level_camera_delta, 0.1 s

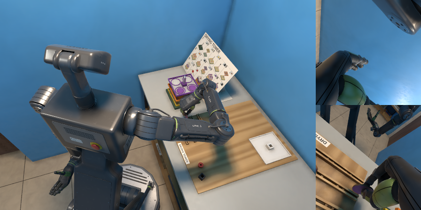R 150 965 732, -2 100 7, -95 0 -31, 0, tips 15 39 123, 17 53 125, 6 45 63, -10 42 56, -22 41 51. L -579 1153 402, -33 -75 -57, 8 -62 78, 96, tips 15 12 123, 21 -106 124, 4 -106 125, -13 -107 122, -28 -104 102. Base. Camera 1854, -1 77 64, 100 1 0

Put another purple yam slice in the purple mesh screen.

R500494502501501500500t501507498i501490496m500499500r500500500l500500500 L500500500500500500500 B500500500
